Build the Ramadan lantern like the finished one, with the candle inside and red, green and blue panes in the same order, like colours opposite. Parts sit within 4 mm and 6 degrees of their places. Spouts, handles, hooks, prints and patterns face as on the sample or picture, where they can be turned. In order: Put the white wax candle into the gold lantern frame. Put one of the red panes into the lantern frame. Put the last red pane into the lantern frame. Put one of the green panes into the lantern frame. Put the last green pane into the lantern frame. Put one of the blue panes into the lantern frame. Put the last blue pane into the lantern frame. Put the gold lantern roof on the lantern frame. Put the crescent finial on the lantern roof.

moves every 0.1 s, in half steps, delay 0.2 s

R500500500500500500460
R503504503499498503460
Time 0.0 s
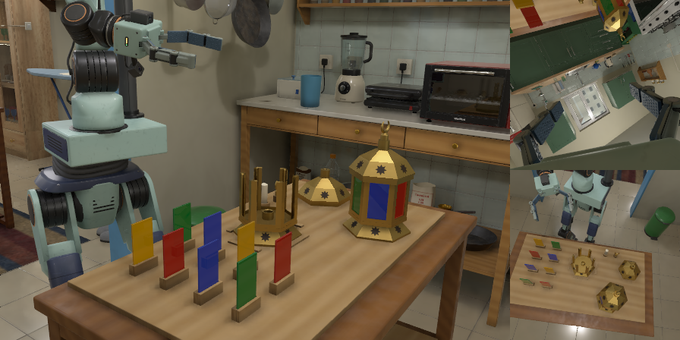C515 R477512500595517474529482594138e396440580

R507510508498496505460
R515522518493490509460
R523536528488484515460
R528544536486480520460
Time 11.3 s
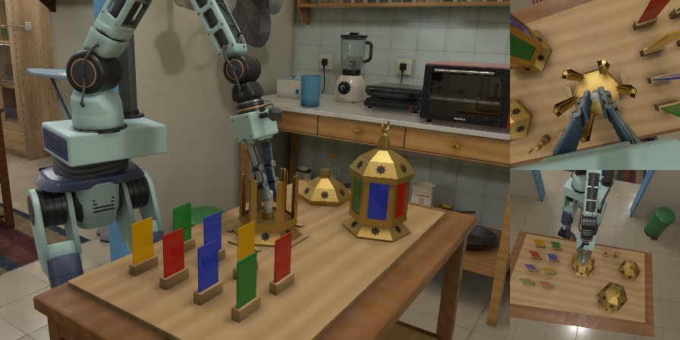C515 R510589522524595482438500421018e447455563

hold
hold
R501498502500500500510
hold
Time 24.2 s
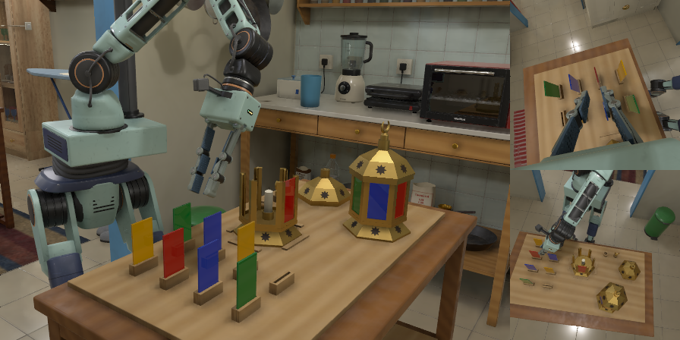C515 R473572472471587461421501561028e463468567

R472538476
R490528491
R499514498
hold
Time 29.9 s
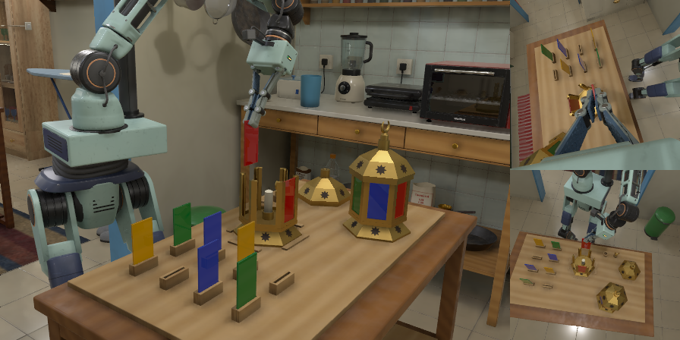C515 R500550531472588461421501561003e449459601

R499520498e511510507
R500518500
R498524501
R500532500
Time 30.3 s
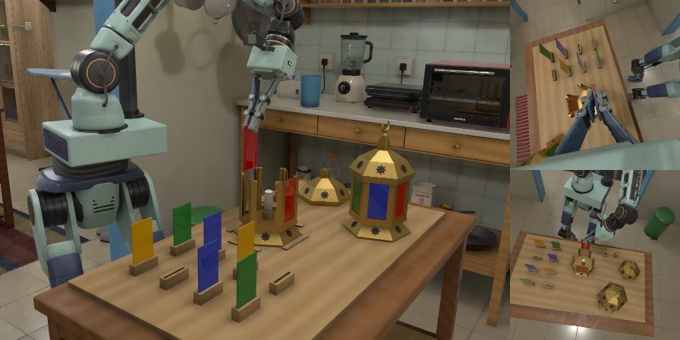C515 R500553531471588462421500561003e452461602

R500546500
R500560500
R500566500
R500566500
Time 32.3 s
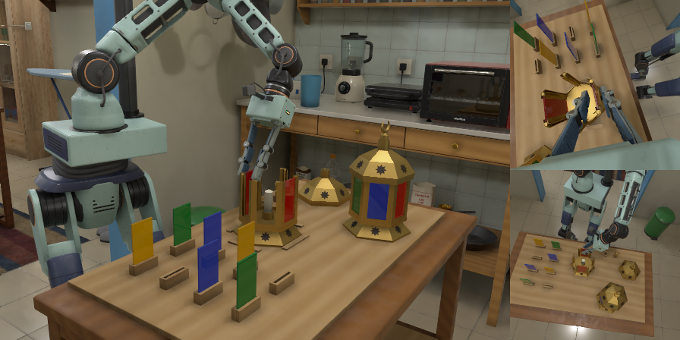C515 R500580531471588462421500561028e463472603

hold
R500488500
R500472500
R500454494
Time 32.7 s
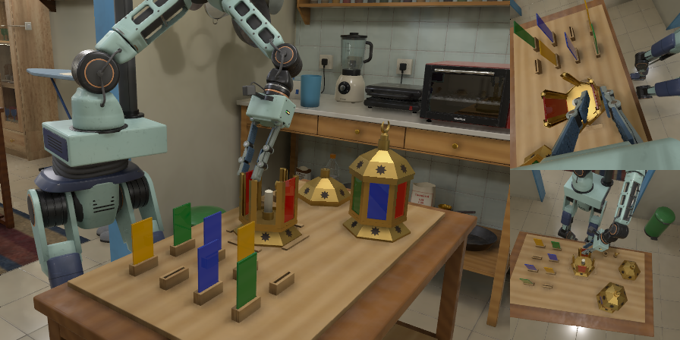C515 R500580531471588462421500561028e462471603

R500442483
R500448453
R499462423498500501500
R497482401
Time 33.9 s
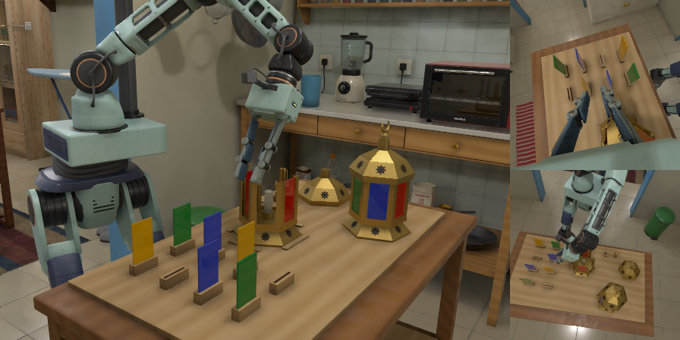C515 R498570483469586460421500561028e472477573

R498528396
R498528396496498500500
R499528398
R501528406
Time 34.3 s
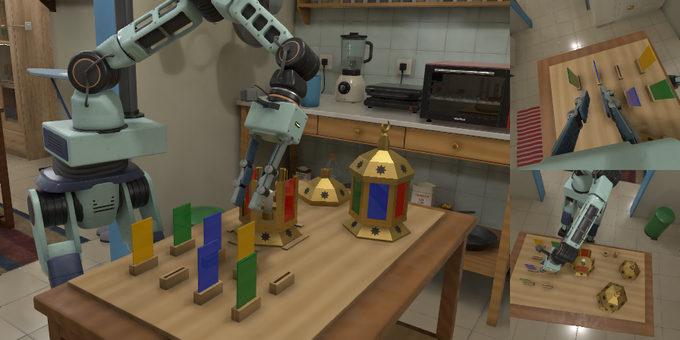C515 R498575463468586460421499561028e475485560

R499526417
R499516445
R501508468
R503504484
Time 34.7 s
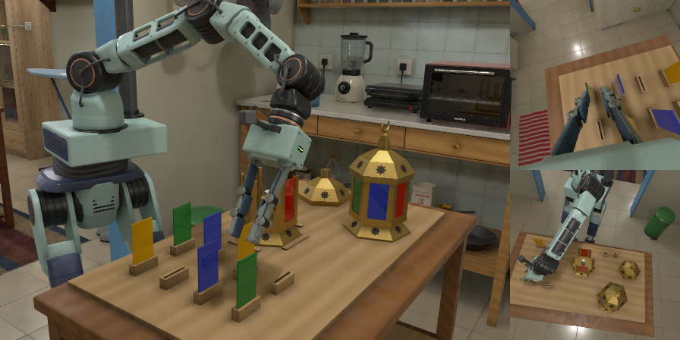C515 R497581441468585458421500561028e474499541

R502502495498500501500
hold
hold
hold
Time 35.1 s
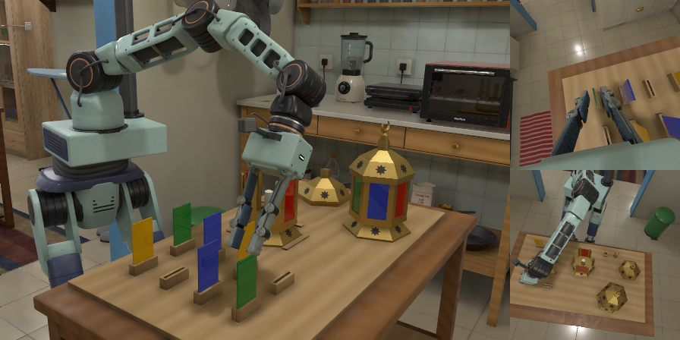C515 R498582438468585457421500561028e474500539

R502506499
R504514499
R504526499
R501534497
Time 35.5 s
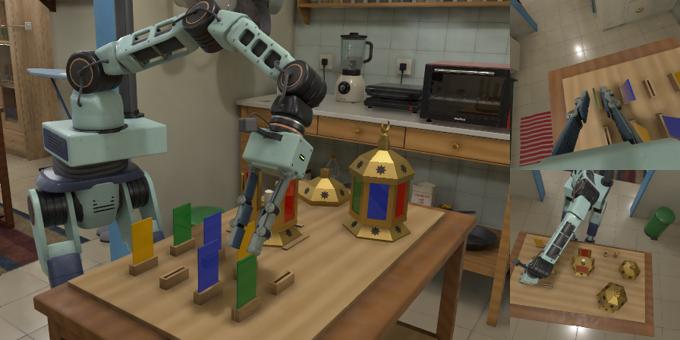C515 R498583438468584457420500561028e475501539

R501528497497500499500
R500518500
R501508502
hold
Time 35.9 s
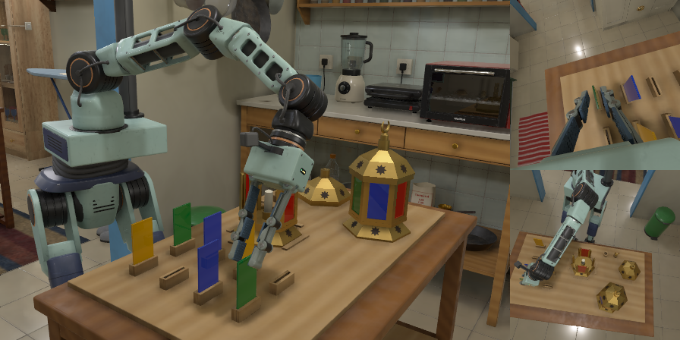C515 R498589437468584456421501561028e475504538

hold
R500500500500500500472
hold
hold
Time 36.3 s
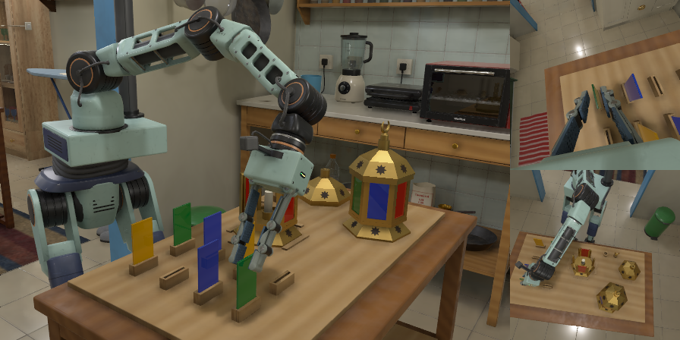C515 R498590438468584456421501561028e476505538

hold
hold
hold
hold
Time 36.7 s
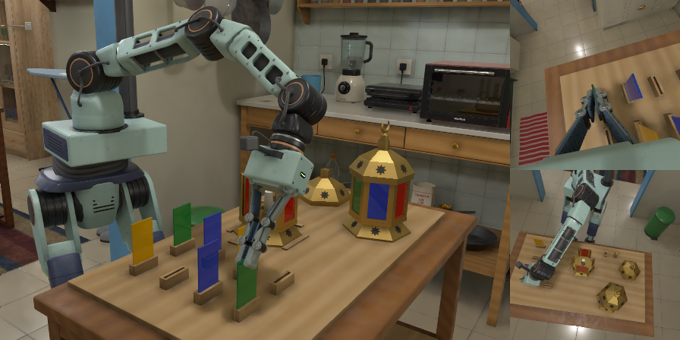C515 R498590438468584456421501561003e476505538

hold
R500488500
R500474500
R501452502
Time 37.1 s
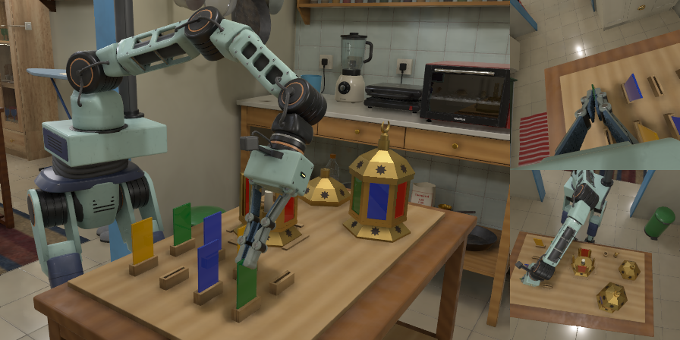C515 R498589438468584456421501561003e475504539

R502434506500496500500
R506418521502488499500e492442535
R510412539500480500500
R515420558501472502500
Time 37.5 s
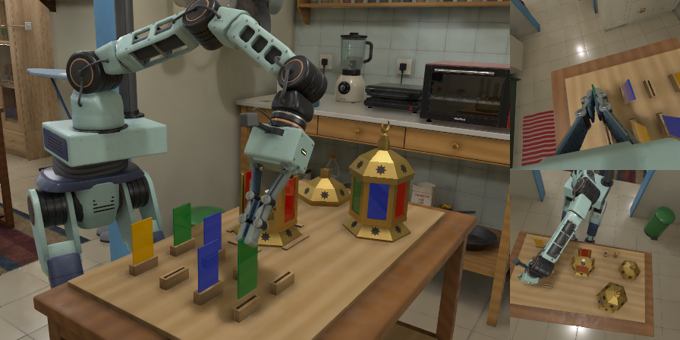C515 R499575439471585455418502557003e474495543

R519432574501468502500
R523444585501468502500
R525454591501468502500
R525464595501468502500
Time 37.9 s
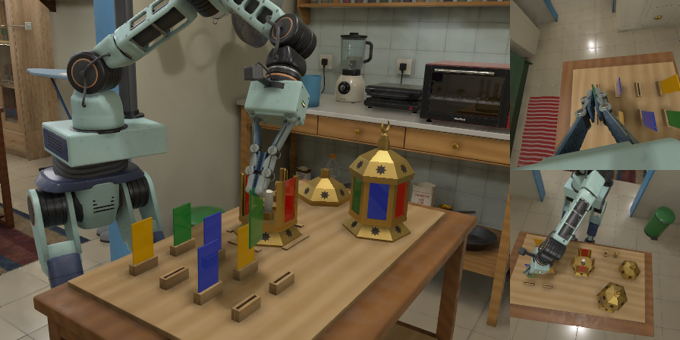C515 R502561452480584450408502540003e471481555

R526470599500468500500
R526476599500468500500
R525482597501468502500
R526486599501468502500
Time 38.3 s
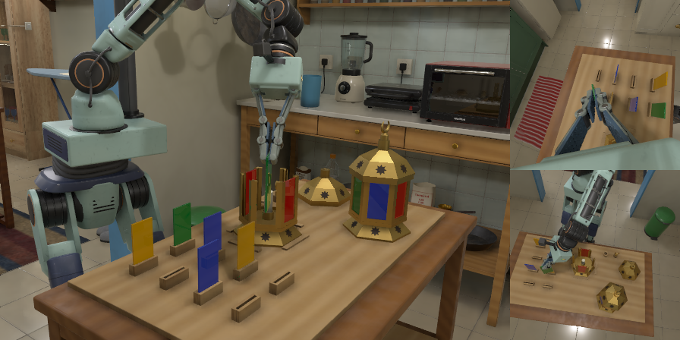C515 R508553476495584446401502512003e459463576

R527488601503468501500
R527490603503466501500
R527492601500466500500
R527496601500468500500
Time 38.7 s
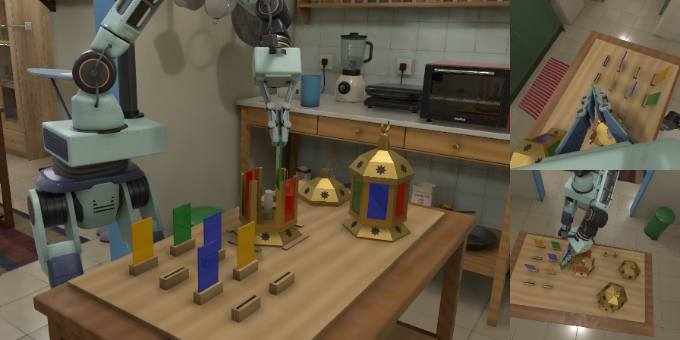C515 R514551498508584446401501487003e448455586

R525498602502470499500
R523498590503476501500
R519500574501484502500
R515500552500492500500
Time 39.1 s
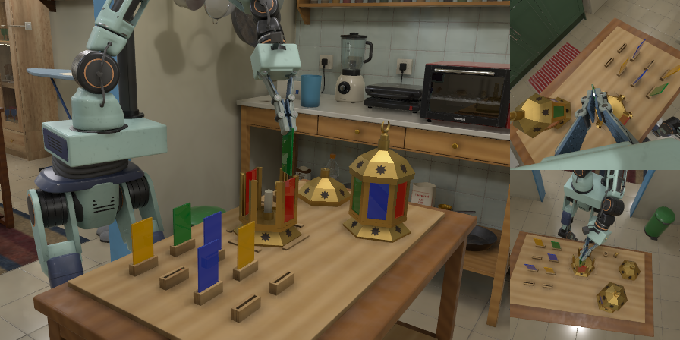C515 R520550520520584449406501465003e438450592

R507500531
R503500514
hold
R501500502
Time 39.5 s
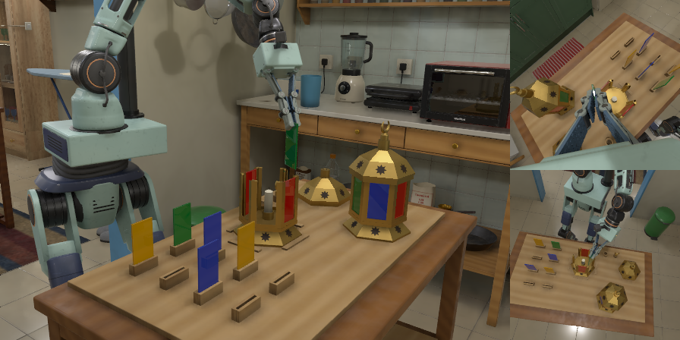C515 R522550528521584450407501462003e437450595

hold
R500500500500498500500
hold
hold
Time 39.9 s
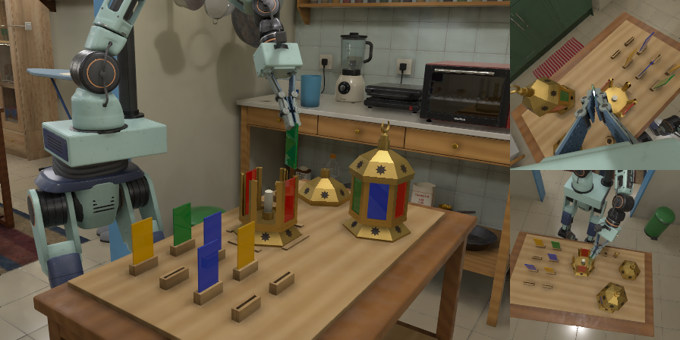C515 R522550528522584450408501462003e437450594

hold
R497508499
R497516499
R499520498502498499500
R500518500
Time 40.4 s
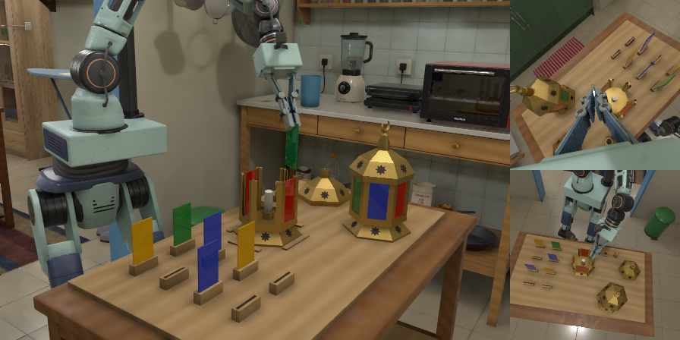C515 R522551528522584450408501461003e437450594

R500524500
R501532502
R500548500
R500562500
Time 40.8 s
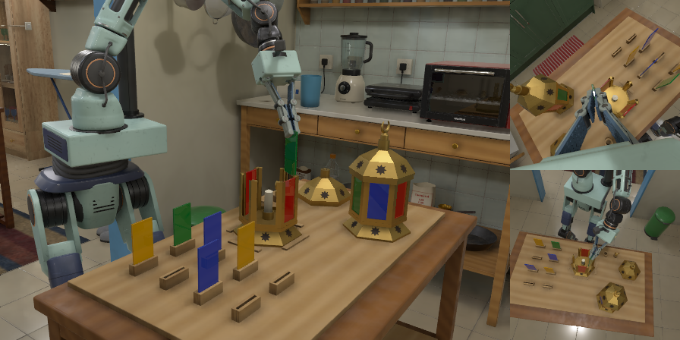C515 R522555528523584451408502461003e439451595

R500566500
R501566502
R500560500
R501552502
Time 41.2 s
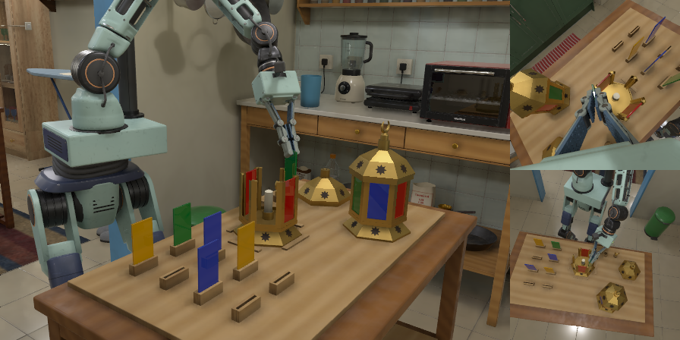C515 R522568528522584451408502461003e446456597

R501536502
R500520500
R500508500
hold
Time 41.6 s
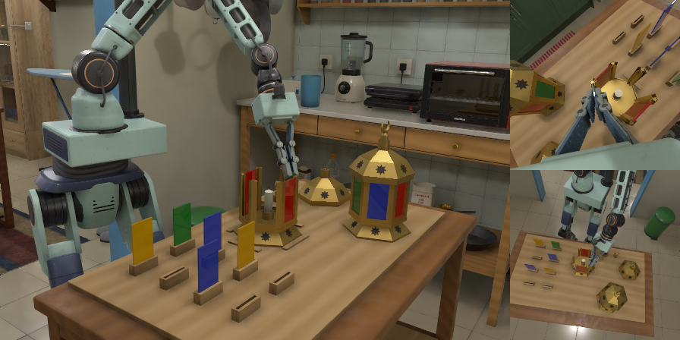C515 R522580528522584451408501461003e454462599

hold
R498502501501500502522
hold
R500502500
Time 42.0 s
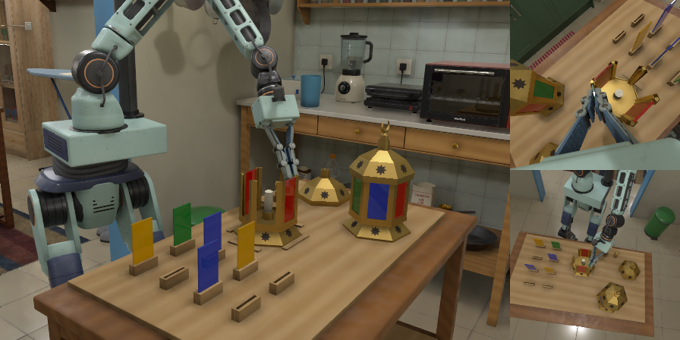C515 R522580528522584451408502461003e454462599

hold
hold
hold
hold
